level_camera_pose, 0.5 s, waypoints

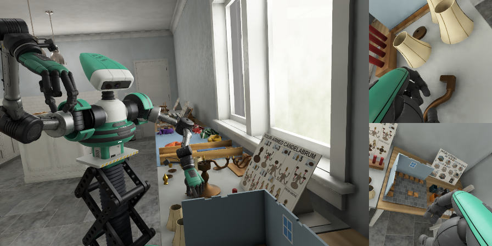R -311 28 589, -1 100 0, 96 1 -29, 27, tips 15 26 124, 24 68 126, 7 68 126, -10 40 67, -21 39 59. L -7 523 1032, -4 100 7, -40 -8 91, 11, tips 17 -29 106, 17 -66 108, 6 -43 74, -10 -40 66, -21 -39 60. Base. Camera 538, -1 16 99, 100 8 0
R422507397499600500596501471027t500500500i500500500m500500500r500500500l500500500 L498631508496600507460492591011t500500500i500500500m500500500r500500500l500500500 B500500500

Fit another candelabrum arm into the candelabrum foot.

Rm500501500 L498636508494600507459491591011t500499499r500500499
